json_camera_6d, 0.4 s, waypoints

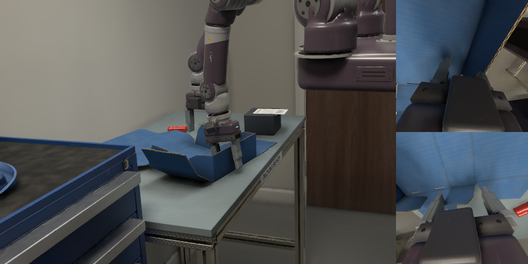R 18 -9 1622, 6 96 26, -81 -11 57, 91. L 89 94 1421, 20 96 18, 85 -8 -53, 54. Base. Camera 1266, -6 -96 -26
{"right": {"position": [0.018, -0.009, 1.622], "rotation": [-0.577, 0.250, -0.778, -0.815, -0.106, 0.570], "gripper": 0.091}, "left": {"position": [0.089, 0.094, 1.421], "rotation": [0.493, -0.254, 0.832, 0.847, -0.080, -0.526], "gripper": 0.054}, "base": [0.000, 0.000, 0.000]}

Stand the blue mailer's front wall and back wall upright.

{"right": {"position": [0.019, 0.007, 1.627], "rotation": [-0.577, 0.249, -0.778, -0.815, -0.112, 0.568], "gripper": 0.090}, "left": {"position": [0.089, 0.098, 1.422], "rotation": [0.501, -0.256, 0.827, 0.839, -0.092, -0.537], "gripper": 0.054}, "base": [0.001, 0.001, -0.001]}
